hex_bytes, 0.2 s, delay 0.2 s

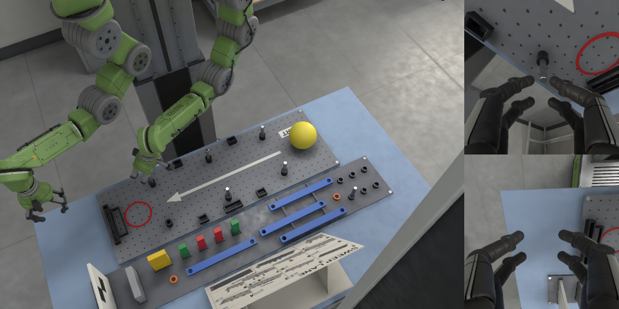R -630 1185 536, 0 100 0, 91 0 42, 49, tips 18 -32 147, 18 32 147, -18 32 147, -18 -32 147. L -366 1238 695, -33 94 11, -34 -1 -94, 21, tips 18 18 146, 18 -18 146, -18 -18 147, -18 18 146. Base. Camera 1325, -4 85 52, 100 5 0

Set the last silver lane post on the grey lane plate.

8008008008008008009B98008008008008008008008008008008008009BF79D6DE7B7836761D36800800800800800800800800800800800800800800800
